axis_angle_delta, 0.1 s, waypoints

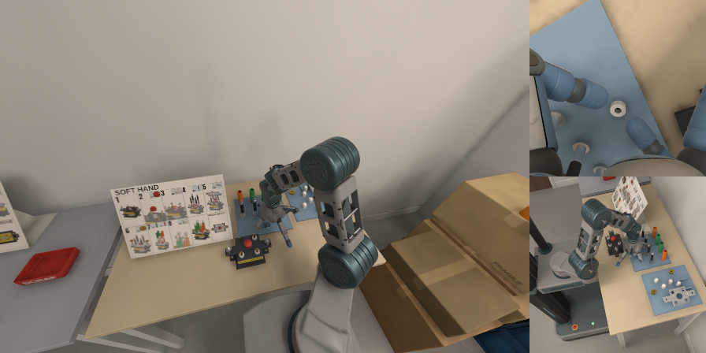R 474 30 33, 2 -6 -100, -37 93 -6, 31, tips 0 -25 128, 124 0 138, 0 25 128, -124 0 138. Base. Camera 23 149 747, 74 -13 -67, -17 -99 0

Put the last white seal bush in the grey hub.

position: 1.0 2.1 -1.0; rotation: 0.31 -0.08 -0.95 10.6; gripper: 3.1; thumb: 0.0 -0.1 0.0; index: 0.0 0.0 0.0; middle: 0.0 0.0 0.0; ring: 0.1 0.0 0.0
base: 0.0 0.0 0.0
